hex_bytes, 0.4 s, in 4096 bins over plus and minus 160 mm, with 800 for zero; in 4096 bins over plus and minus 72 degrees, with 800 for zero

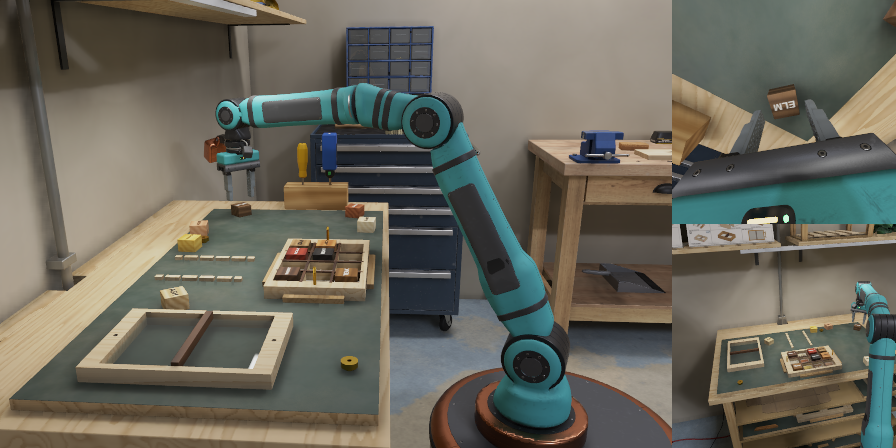R -273 389 1557, 0 100 0, -76 0 -65, 58. Base. Camera 466, 0 29 96, 100 1 0

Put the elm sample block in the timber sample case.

8018038AF8008008077A2800800800
